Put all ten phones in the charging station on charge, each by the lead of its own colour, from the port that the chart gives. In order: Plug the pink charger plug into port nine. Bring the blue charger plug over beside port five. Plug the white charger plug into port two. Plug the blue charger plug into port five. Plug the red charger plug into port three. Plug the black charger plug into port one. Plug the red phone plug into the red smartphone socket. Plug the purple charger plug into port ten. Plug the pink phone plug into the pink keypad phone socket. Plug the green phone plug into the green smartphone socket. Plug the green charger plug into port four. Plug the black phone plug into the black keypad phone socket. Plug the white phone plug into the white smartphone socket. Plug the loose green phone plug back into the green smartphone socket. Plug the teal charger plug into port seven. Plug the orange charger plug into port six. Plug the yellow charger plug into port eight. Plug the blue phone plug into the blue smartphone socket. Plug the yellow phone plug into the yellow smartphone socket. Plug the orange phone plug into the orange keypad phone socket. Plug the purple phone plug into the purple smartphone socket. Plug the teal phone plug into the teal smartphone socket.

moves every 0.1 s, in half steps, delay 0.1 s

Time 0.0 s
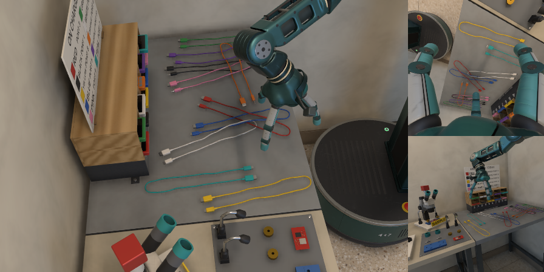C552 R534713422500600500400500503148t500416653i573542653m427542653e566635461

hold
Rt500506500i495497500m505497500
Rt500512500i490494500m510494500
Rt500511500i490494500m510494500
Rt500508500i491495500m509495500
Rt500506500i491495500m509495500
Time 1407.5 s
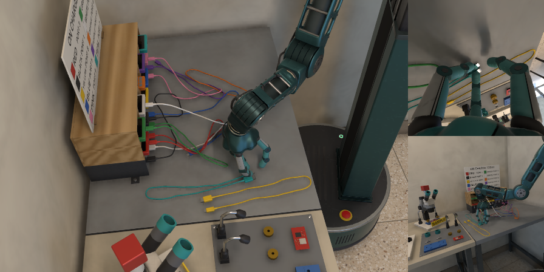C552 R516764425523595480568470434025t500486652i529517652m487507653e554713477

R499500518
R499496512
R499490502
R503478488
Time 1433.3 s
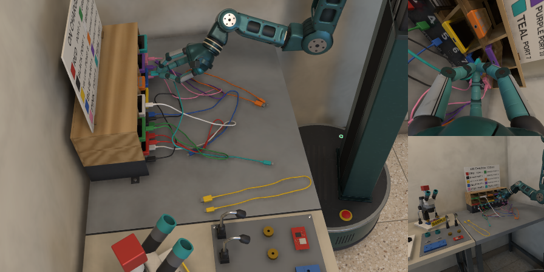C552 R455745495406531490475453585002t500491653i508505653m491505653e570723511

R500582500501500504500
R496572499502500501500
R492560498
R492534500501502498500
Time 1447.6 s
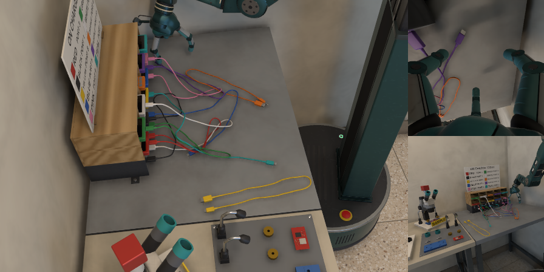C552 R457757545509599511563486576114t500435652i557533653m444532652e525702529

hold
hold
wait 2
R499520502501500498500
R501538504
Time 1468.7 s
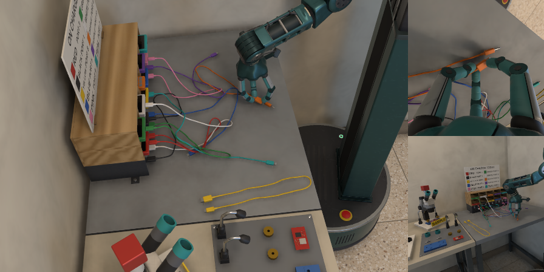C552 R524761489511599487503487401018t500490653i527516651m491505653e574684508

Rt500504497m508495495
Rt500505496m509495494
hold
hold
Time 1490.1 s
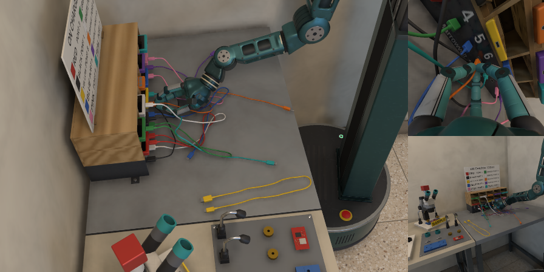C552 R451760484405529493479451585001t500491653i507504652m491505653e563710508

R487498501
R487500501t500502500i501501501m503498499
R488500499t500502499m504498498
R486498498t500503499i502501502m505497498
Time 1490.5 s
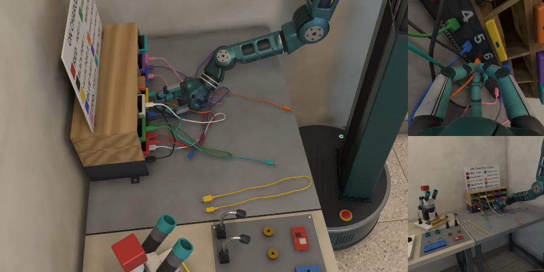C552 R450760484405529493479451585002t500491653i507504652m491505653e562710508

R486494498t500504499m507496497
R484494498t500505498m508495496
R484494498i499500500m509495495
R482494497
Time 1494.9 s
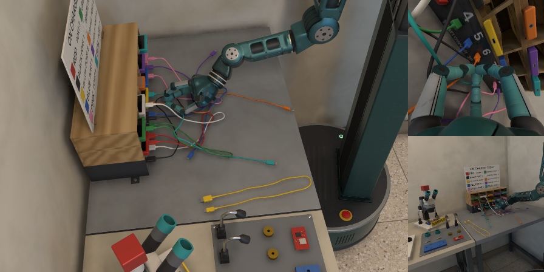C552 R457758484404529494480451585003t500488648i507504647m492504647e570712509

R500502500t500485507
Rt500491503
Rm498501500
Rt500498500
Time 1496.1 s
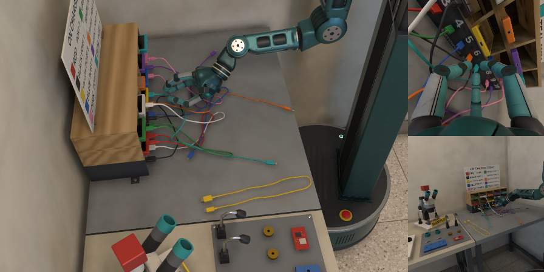C552 R462746485404529494480452585017t500483652i515509652m485509652e579712510

R564420493489504501500t500502500i498499500m502499500
R570432480485504496500t500503499i497498499m503498499
R573444462482500489500t500508497i490494495m510494495
R568460442482494482500t500501500i499500500m501500500
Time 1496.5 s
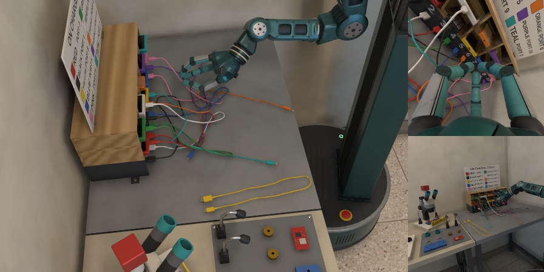C552 R477731481406532492480461590004t500489650i509505650m491505650e593711512

R560474428483492479500t500503499i496497498m504497498
R551486415482490474500t500495502i505503503m495503503
R544494409484490468500m495503503
R539498405485492465500t500496502
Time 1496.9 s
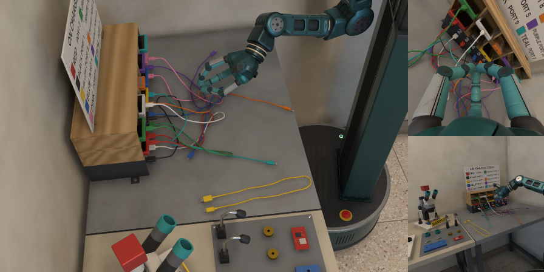C552 R490728461416551481467479592010t500486652i511506652m489507652e592711516

R535502404488494463500
R532506403490496462500
R526512401494498461500
R518516399499504460500
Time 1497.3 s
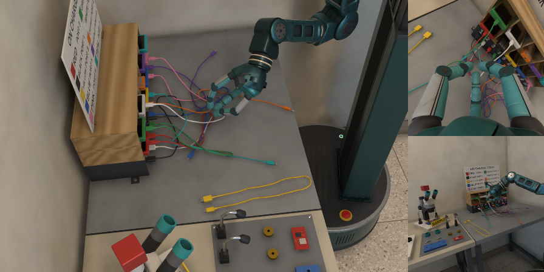C552 R496730443430568477462493592012t500486652i512507652m488507653e579712510

R508520398501508459500
R500526398506510458500
R491530400512512458500
R485532406520512458500
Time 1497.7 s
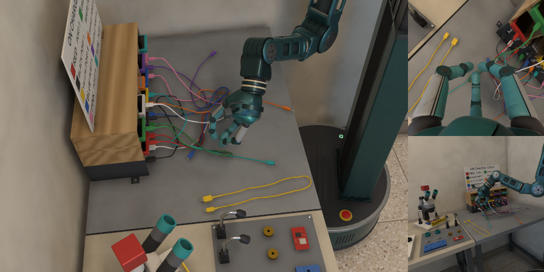C552 R497737419455589488470498595012t500486652i512507652m487507653e562708492

R483532414524512461500
R482530431524510467500
R482528447519506476500
R486522467512502487500
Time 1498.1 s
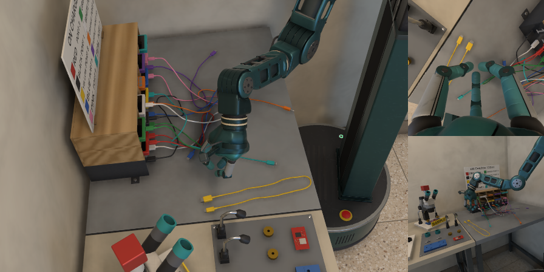C552 R494743407474596504474489596012t500486652i512507652m487507653e546696471

hold
hold
hold
hold
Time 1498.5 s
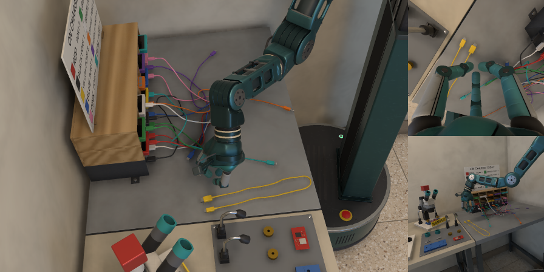C552 R493744405476597506474488596012t500486652i512507652m487507653e544693469

R498502499
R498512499e500510500
R500526500e500528500
R502542501e500542500
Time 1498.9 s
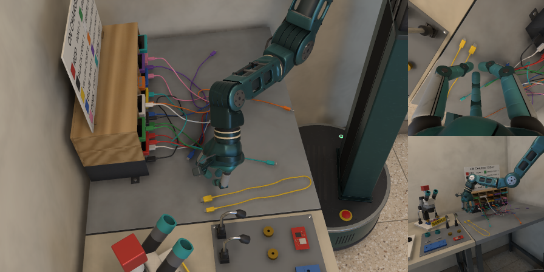C552 R493747405476597506474488596012t500486652i512507652m487507653e544696469

R500546500e500544500
R500542500e500542500
R500528500e500534500
hold
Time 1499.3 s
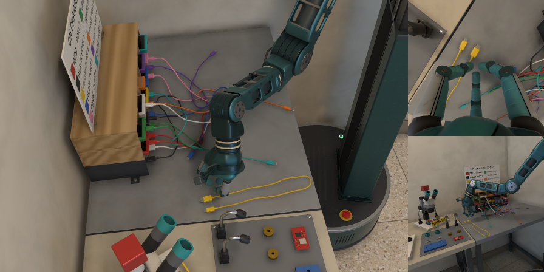C552 R493755405476597506474488596012t500486652i512507652m487507653e544705469

hold
hold
hold
Ri504502500
Ri505503499
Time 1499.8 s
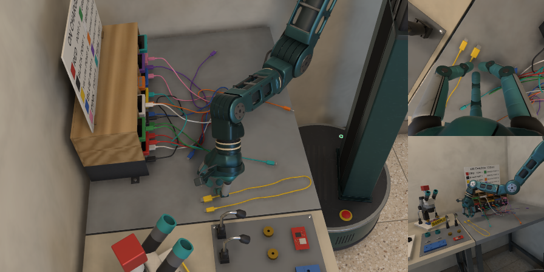C552 R493755405476597506474488596012t500486652i512507652m487507653e544705469

hold
Ri505503500
Ri507504501
Ri507504501
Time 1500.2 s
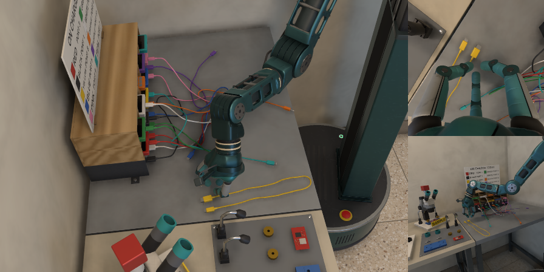C552 R493755405476597506474488596017t500485653i518510651m487507653e545705469

Ri507504501
hold
Ri503502500
hold
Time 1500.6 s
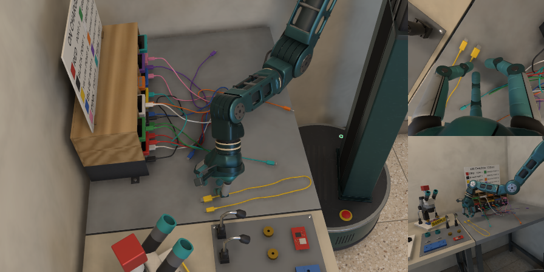C552 R493755405476597506474488596023t500485653i526515653m487507653e544705469

hold
R496502493491504489500
R494504486481508478500
R492504485478510475500
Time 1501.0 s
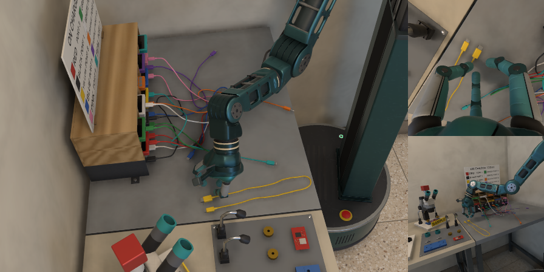C552 R493756403483599500476496597023t500485653i527515652m487507653e542704469

R492504485478510475500
R492504485478510475500
R492504483478508475500
R494504484476508475500
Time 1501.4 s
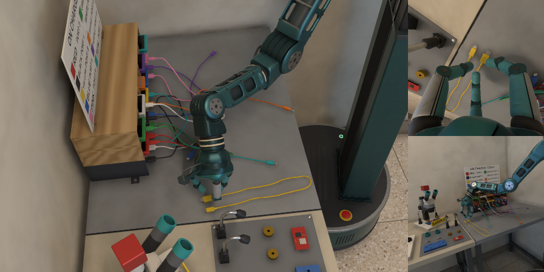C552 R492757399503599483485517597023t500485653i527515652m487507653e536701470

R494504486476510475500
R492504485478510475500
R492508485479508478500
R494520490485506485500
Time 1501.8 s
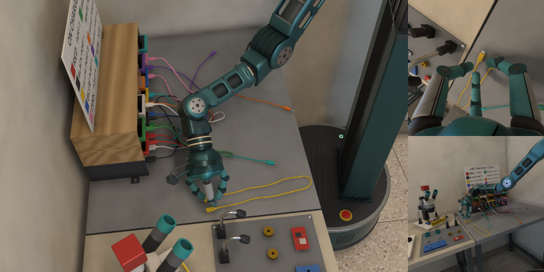C552 R491758396517593469495532595023t500485653i527515652m487507653e530697471

R499532498
R502532501
R501522502
R502512509
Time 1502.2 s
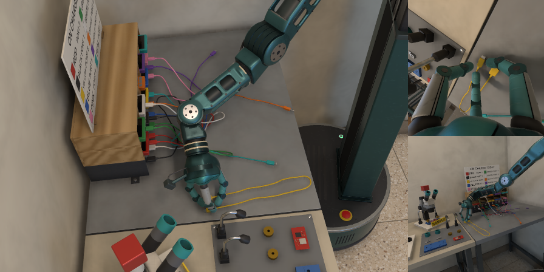C552 R491764395519592466497535594023t500485653i527515652m487507653e528694470

R501504517
R504502522i501501501
R505500520i503502501
R502500507i504502502
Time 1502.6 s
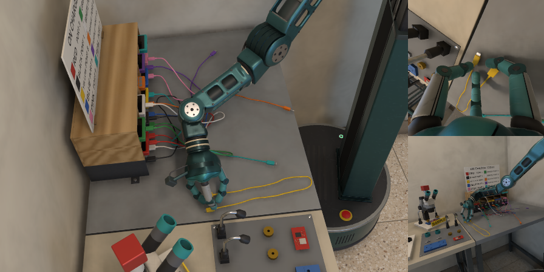C552 R491764399519592466497535594023t500485653i526515652m487507653e530698473

R500496494i505503502
R497482487
R497472487i504502501
R498472491i499500499
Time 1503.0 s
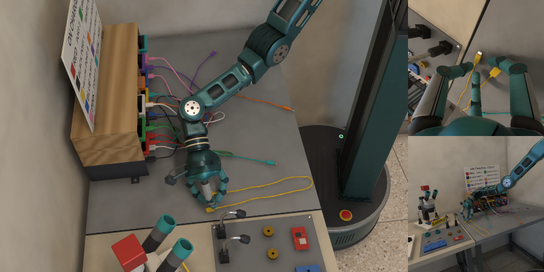C552 R491760397519592466497535594026t500485653i531518654m487507653e530698472

R501478498i497498499
Ri497498499
hold
hold
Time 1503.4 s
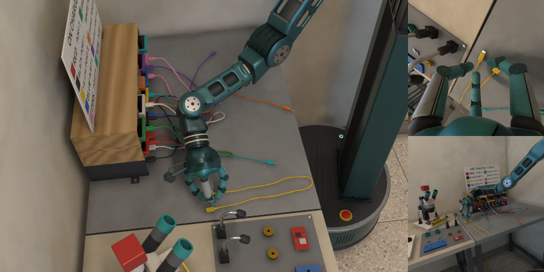C552 R491758397519592466497535594024t500485653i528516653m487507653e531698473

hold
R503496505509496511500
R506494510519492522500
R509496513522490525500
R509496513522490525500
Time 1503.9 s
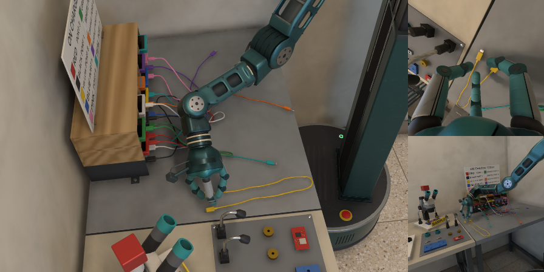C552 R491758399511596475490526596024t500485653i528516653m487507653e534701472

R506496514524492525500
R506496514524492525500
R507498512522490525500
R507496512522490525500
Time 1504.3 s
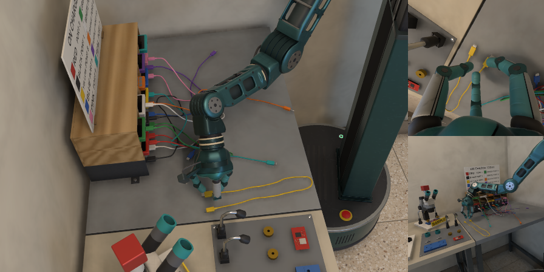C552 R492757402494599491481507598024t500485653i528516653m487507653e540703471

R506498514522492525500
R507496512521492522500
R504498507515494515500
hold
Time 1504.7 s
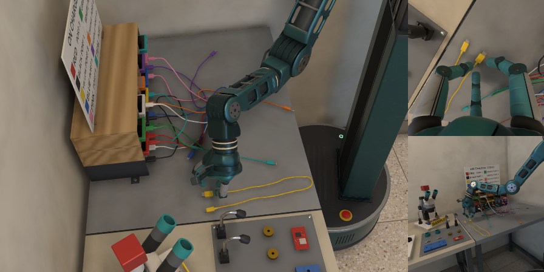C552 R493756405477597505475489596024t500485653i528516653m487507653e545705469

hold
hold
hold
hold
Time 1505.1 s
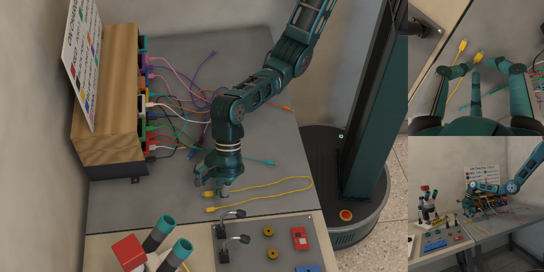C552 R493756405476597507475487596024t500485653i528516653m487507653e545705469

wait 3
R498494508500480494500
R496488513500458485500
R493488517499450481500
R493490517497454481500
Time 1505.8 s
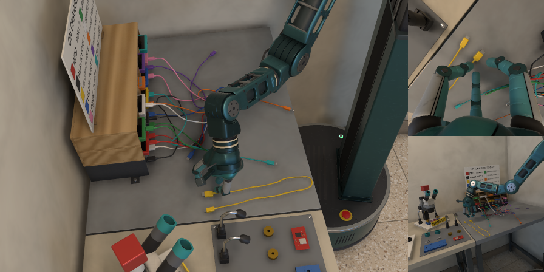C552 R493755407481598502456490589024t500485653i528516653m487507653e539702469

R497494512497472487500
hold
hold
Ri498499500
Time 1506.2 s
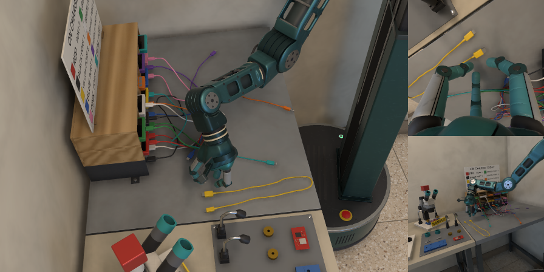C552 R492754409489599498441495580024t500485653i528516653m487507653e536700469

hold
hold
hold
hold
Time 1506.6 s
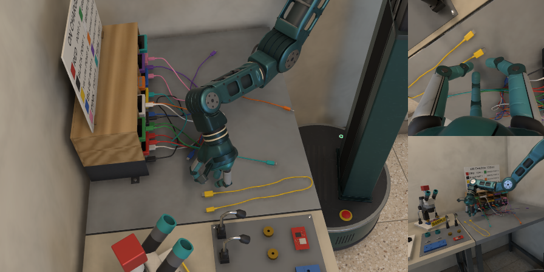C552 R492754409489599499441494581022t500485653i526515653m487507653e536700469

hold
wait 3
R499516498499498504500
R497534495498498508500
R498542493497498510500
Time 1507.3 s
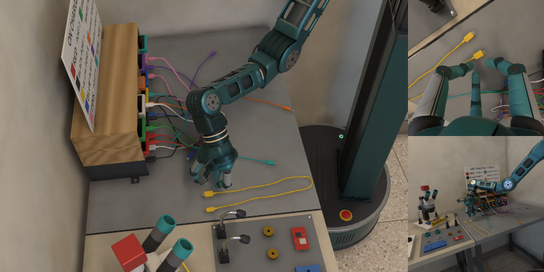C552 R492758408486599498440494580022t500485653i526515653m487507653e537701470

R496540491497498510500
R498534493501498498500
R499526498502498486500
R496514501501500488500
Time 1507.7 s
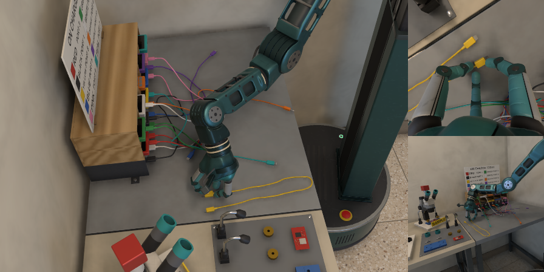C552 R492765407487599498439494579022t500485653i526515653m487507653e535698468

R498510501
R500508500
R502506501i499499499
hold
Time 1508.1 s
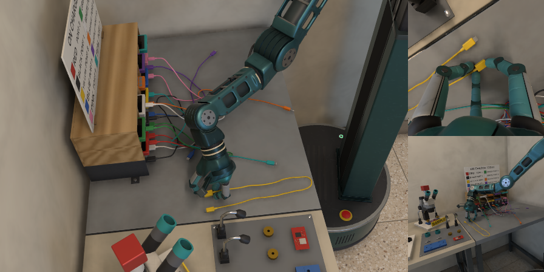C552 R491766407489599498440495580023t500485653i526515653m487507653e534697467

hold
Ri498499500
Ri497499500
Ri497498501
hold
Ri497498501
Ri498499501
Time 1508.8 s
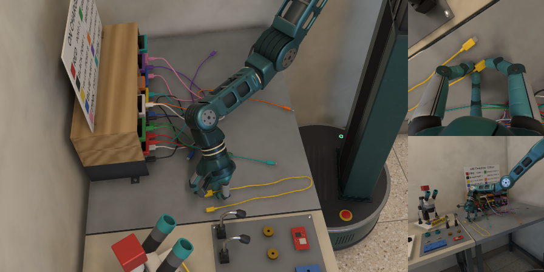C552 R491766407488599498440495580021t500486652i524514653m487507653e534697467

Ri499499500
Ri500500499
R503506503502498494500i501500499
Ri501501498
R504504501500500494500
R504504501
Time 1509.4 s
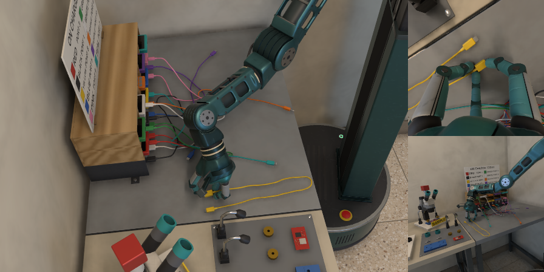C552 R491766407490600498439496579023t500486652i526515651m488507653e533696467

Ri499499501
Ri496498501
Ri495497501
Ri495497501
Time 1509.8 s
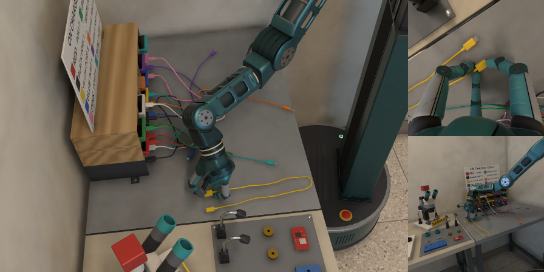C552 R491766407491600497439497579022t500486652i526515652m487507653e533696467

Ri496497501
hold
Ri498499500
Rt500506500m505497500
Ri500500499
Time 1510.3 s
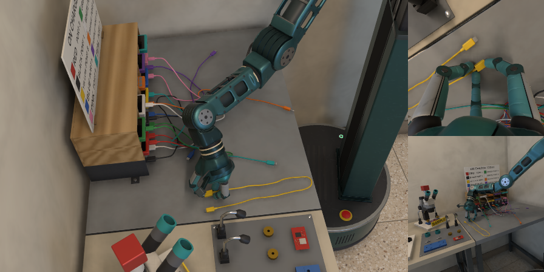C552 R491766407491600497439497579020t500487653i524514653m488507653e533696467

Ri501500498
Rt500506499i501501498m506497499
Rt500507498m507496498
Rt500509497m508496497
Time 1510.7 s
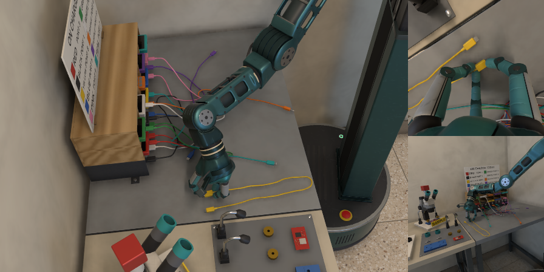C552 R491766407492600497439497579017t500490654i526515651m491505654e533696467

Rt500510495i499500501
Rt500510493
hold
hold
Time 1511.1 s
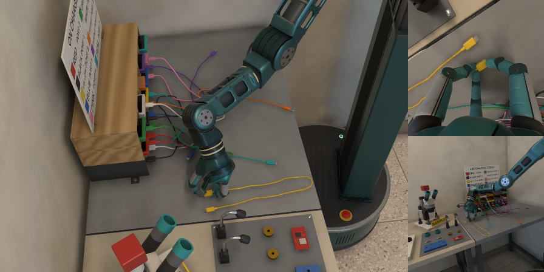C552 R491766407492600497439497579016t500492653i526515652m491505654e533696467

hold
Rt500494500m497502500
Rt500494499i499499501m495503500
Rt500494499i499499502
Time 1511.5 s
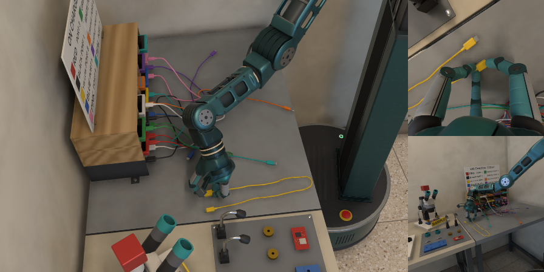C552 R491766407492600497439497579019t500488651i525515652m489506654e533696467

Rt500495500i498499502m495503500
Rt500499501m499501501
Rt500501501m501499500
Ri501500500
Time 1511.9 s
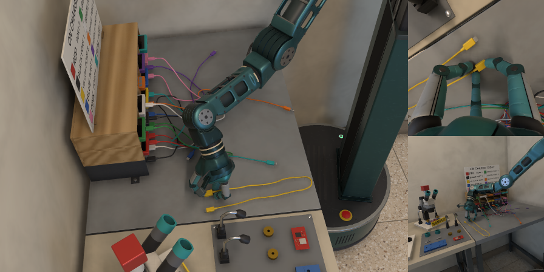C552 R491765407491600497439497579022t500485652i524514653m487508654e533696467

Ri501501499m502499500
Rt500501500i502501499
Ri503502499
hold
Ri502501500
